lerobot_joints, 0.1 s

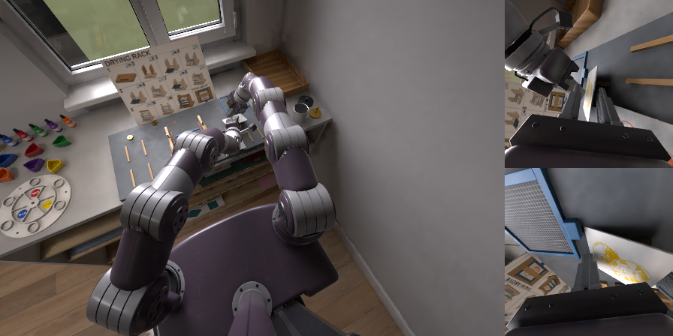R joints 13 83 1 39 -144 -53 52, 672 -222 41, 26 42 -87, -96 -1 -29, 0. L joints -42 66 23 59 24 -33 89, 589 -229 67, 78 -42 -46, -50 1 -87, 30. Torso joints 706. Base. Camera 2 -30 783, 42 -20 -89, -43 -90 0
{"right_j1.pos": 12.9, "right_j2.pos": 82.6, "right_j3.pos": 0.7, "right_j4.pos": 39.4, "right_j5.pos": -143.9, "right_j6.pos": -52.7, "right_j7.pos": 51.6, "right_grip.pos": 0, "left_j1.pos": -42.5, "left_j2.pos": 65.9, "left_j3.pos": 23.3, "left_j4.pos": 58.8, "left_j5.pos": 24.0, "left_j6.pos": -32.5, "left_j7.pos": 89.4, "left_grip.pos": 32, "t1.pos": 706.4, "forward.pos": 0.0, "left.pos": 0.0, "turn_left.pos": 0.0}

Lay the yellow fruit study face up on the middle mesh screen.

{"right_j1.pos": 12.8, "right_j2.pos": 82.6, "right_j3.pos": 0.7, "right_j4.pos": 39.4, "right_j5.pos": -143.8, "right_j6.pos": -52.7, "right_j7.pos": 51.6, "right_grip.pos": 0, "left_j1.pos": -42.4, "left_j2.pos": 66.6, "left_j3.pos": 22.9, "left_j4.pos": 58.1, "left_j5.pos": 24.0, "left_j6.pos": -32.2, "left_j7.pos": 89.3, "left_grip.pos": 32, "t1.pos": 706.4, "forward.pos": 0.1, "left.pos": 0.1, "turn_left.pos": 0.0}
